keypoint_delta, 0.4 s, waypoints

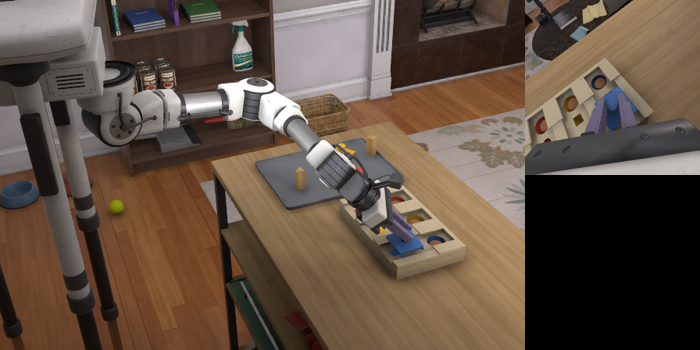R 274 884 1175, 69 72 0, -9 8 -99, 21. Base. Camera 966, -2 53 85, 100 4 0

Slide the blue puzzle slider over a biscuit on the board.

R501514496500501498501500507 B500500500
